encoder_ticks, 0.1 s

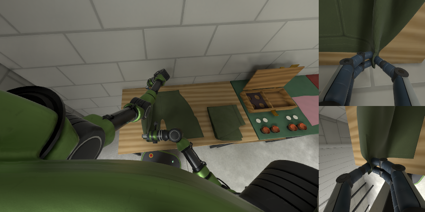R joints -47 -20 117 63 -60 101, 231 138 150, -1 53 -85, 29 -81 -51, 0, tips 0 -8 144, 12 6 146, -12 6 146. L joints -9 35 48 -46 -100 -60, 653 234 90, 10 18 -98, -33 93 13, 1, tips 0 12 146, 12 -6 147, -12 -6 146. Torso joints 725. Base. Camera 95 16 911, 45 12 -89, 25 -97 0
1512,1821,3376,2768,1369,3201,0,0,-8,144,12,6,146,-12,6,146,1944,2441,2599,1529,916,1371,1,0,12,146,12,-6,147,-12,-6,146,725,0,0,2048

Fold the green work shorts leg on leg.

1550,1808,3395,2800,1339,3181,0,0,21,124,12,-17,132,-12,-18,132,1933,2441,2606,1518,908,1374,0,0,-22,124,12,20,132,-12,20,132,725,0,0,2048
